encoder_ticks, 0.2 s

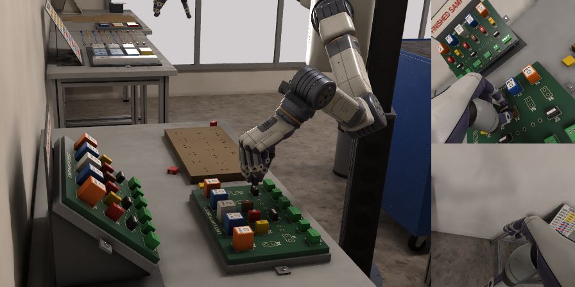R joints 114 27 -97 92 -102 78 -112, 614 -64 327, 0 0 -100, 100 0 0, 96, tips 15 -12 123, 21 106 124, 4 106 125, -13 107 122, -28 104 102. L joints -24 47 76 81 59 -85 -31, 224 775 102, 1 -1 -100, -91 -41 0, 0, tips 15 -37 124, 16 -59 125, 7 -45 63, -10 -42 56, -22 -42 51. Torso joints 726. Base. Camera 149 1815 554, 14 -93 -35, -99 -17 4
3345,2352,944,3098,883,2933,770,96,15,-12,123,21,106,124,4,106,125,-13,107,122,-28,104,102,1777,2578,2918,2964,2716,1080,1690,0,15,-37,124,16,-59,125,7,-45,63,-10,-42,56,-22,-42,51,726,0,0,2048

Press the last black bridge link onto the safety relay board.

3345,2351,944,3097,883,2933,770,96,15,-12,123,21,106,124,4,106,125,-13,107,122,-28,104,102,1760,2644,2971,2794,2732,1099,1573,1,17,-51,119,19,-45,120,7,-45,63,-11,-42,57,-22,-42,51,726,0,0,2048
